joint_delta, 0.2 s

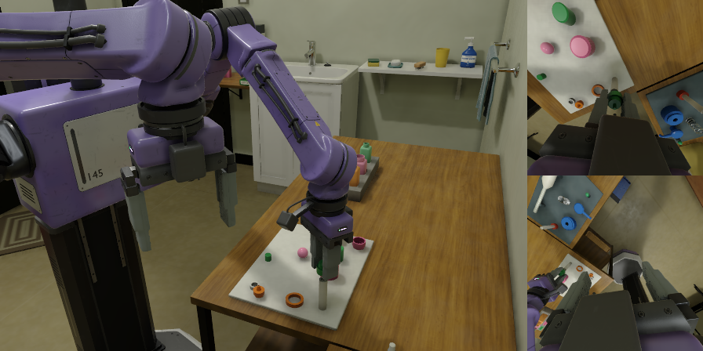R joints 138 20 50 72 102 110 -160, 556 -150 329, -1 0 -100, -36 -93 0, 94. L joints 135 -11 7 81 20 -61 96, 570 130 109, 0 0 -100, 93 -38 0, 27. Torso joints 685. Base. Camera 921 -404 595, -62 66 -43, 74 67 -3

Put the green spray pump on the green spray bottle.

R500499500499500500500500 L554509507495521429525495 B500500500
